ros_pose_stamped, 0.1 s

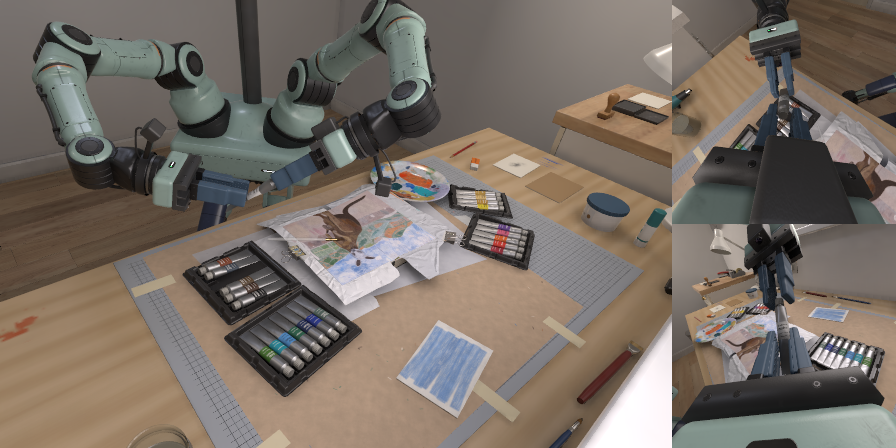R 445 120 177, -9 98 -16, 100 9 0, 18. L 439 191 211, 7 -81 -58, -94 14 -31, 21. Camera 1028 285 561, -81 -1 -59, -8 99 10
right_pose: {position: {x: 0.4454, y: 0.1205, z: 0.1770}, orientation: {x: -0.515, y: -0.560, z: -0.437, w: 0.480}}
right_gripper: {position: 0.0180}
left_pose: {position: {x: 0.4391, y: 0.1910, z: 0.2113}, orientation: {x: 0.526, y: -0.718, z: 0.390, w: 0.235}}
left_gripper: {position: 0.0211}

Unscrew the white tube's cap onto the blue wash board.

right_pose: {position: {x: 0.4454, y: 0.1205, z: 0.1771}, orientation: {x: -0.515, y: -0.560, z: -0.437, w: 0.480}}
right_gripper: {position: 0.0148}
left_pose: {position: {x: 0.4390, y: 0.1906, z: 0.2114}, orientation: {x: 0.526, y: -0.718, z: 0.390, w: 0.235}}
left_gripper: {position: 0.0002}
